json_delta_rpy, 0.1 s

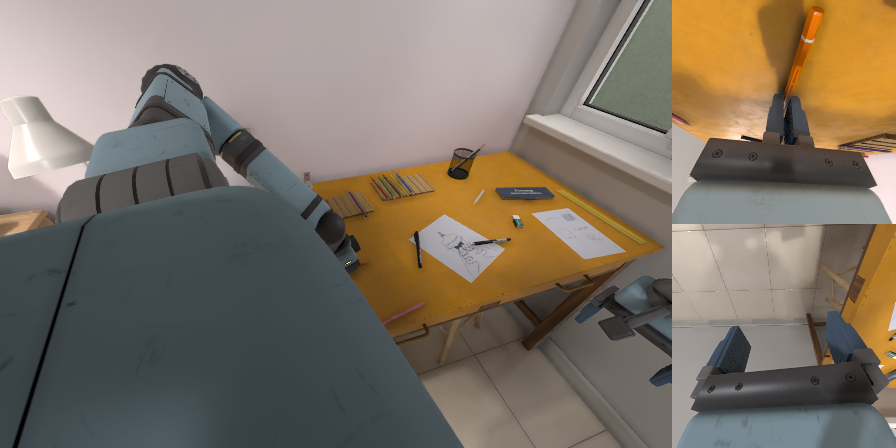R 588 52 182, 0 0 -100, 0 100 0, 94. L 339 485 18, 33 -1 -95, 3 100 0, 6. Camera 104 75 601, 32 67 -67, 90 -43 0

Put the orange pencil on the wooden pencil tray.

{"left": {"position": {"x": 0.0, "y": 0.3, "z": 1.0}, "grip": 0.00}}
